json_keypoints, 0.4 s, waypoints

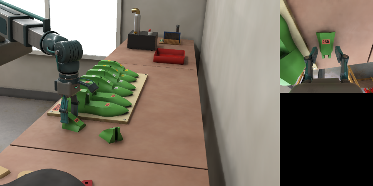R 551 -350 40, 0 0 -100, -18 -98 0, 54. Camera 907 -1310 493, -11 94 -33, 99 14 5
{"arm": {"points": [551.8, -350.5, 159.7, 558.2, -314.0, 39.7, 544.8, -387.0, 39.7]}}

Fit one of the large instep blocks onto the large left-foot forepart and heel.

{"arm": {"points": [551.8, -350.5, 160.0, 554.6, -333.3, 40.0, 548.3, -367.7, 40.0]}}
